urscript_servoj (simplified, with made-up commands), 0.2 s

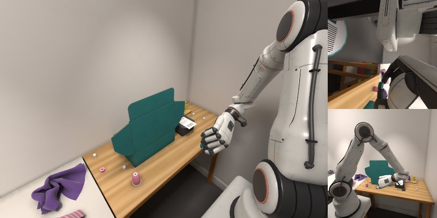R joints 53 25 122 -113 -104 -9, 375 -129 149, 56 52 -64, -67 75 1, 9, tips 24 44 154, 25 86 157, 9 63 93, -14 60 83, -31 58 75. Torso joints 562. Base. Camera 97 321 675, 66 -54 -53, -64 -77 -1
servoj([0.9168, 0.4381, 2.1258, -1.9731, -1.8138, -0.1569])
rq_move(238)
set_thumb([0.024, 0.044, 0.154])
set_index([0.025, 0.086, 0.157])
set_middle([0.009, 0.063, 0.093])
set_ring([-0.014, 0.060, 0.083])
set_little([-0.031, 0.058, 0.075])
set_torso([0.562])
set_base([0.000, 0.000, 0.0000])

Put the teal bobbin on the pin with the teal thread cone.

servoj([0.9161, 0.4390, 2.1245, -1.9725, -1.8135, -0.1564])
rq_move(255)
set_thumb([0.025, 0.047, 0.153])
set_index([0.026, 0.082, 0.156])
set_middle([0.009, 0.063, 0.094])
set_little([-0.030, 0.058, 0.075])
set_base([0.004, -0.001, 0.0000])
